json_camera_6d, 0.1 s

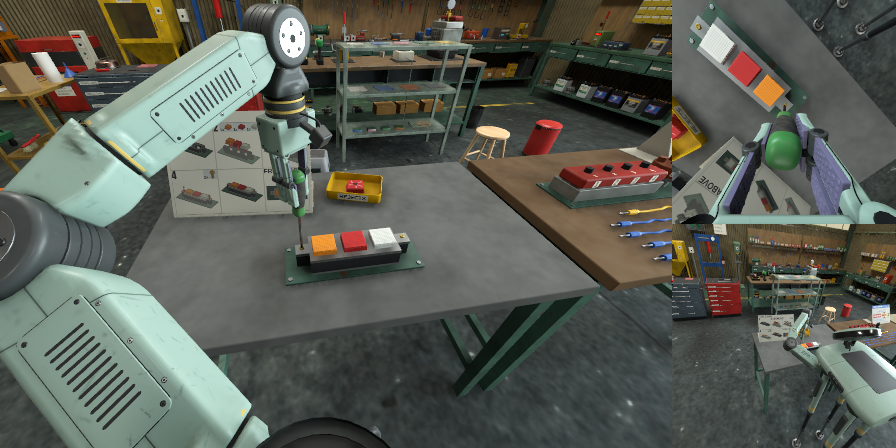R -79 -66 508, 1 76 65, -61 52 -60, 29. Base. Head -7 40. Camera 496, 0 -77 -64
{"arm": {"position": [-0.079, -0.066, 0.508], "rotation": [0.790, 0.398, -0.467, -0.614, 0.519, -0.595], "gripper": 0.029}, "base": [0.000, 0.000, 0.000], "head": [-0.115, 0.700]}

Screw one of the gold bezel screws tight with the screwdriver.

{"arm": {"position": [-0.080, -0.064, 0.510], "rotation": [0.359, 0.601, -0.714, -0.933, 0.240, -0.267], "gripper": 0.026}, "base": [0.000, 0.000, 0.000], "head": [-0.114, 0.700]}
